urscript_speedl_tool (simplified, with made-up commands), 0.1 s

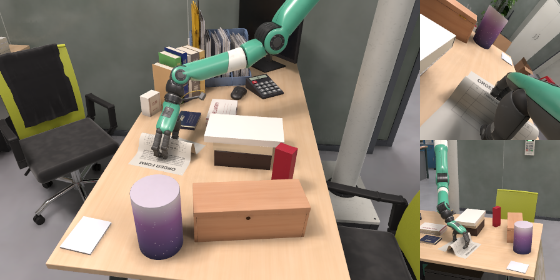R -154 701 1008, -7 100 2, -38 -1 -92, 59, tips 22 22 153, 30 100 155, 6 102 154. Camera 1452, 0 55 83, 100 0 0

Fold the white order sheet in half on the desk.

speedl(in_tool([0.001, -0.008, -0.001, 0.00, 0.00, 0.00]), a=5)
rq_move(109)
set_thumb([-0.001, -0.031, -0.004])
set_index([0.000, 0.000, 0.000])
set_middle([0.000, 0.000, 0.000])
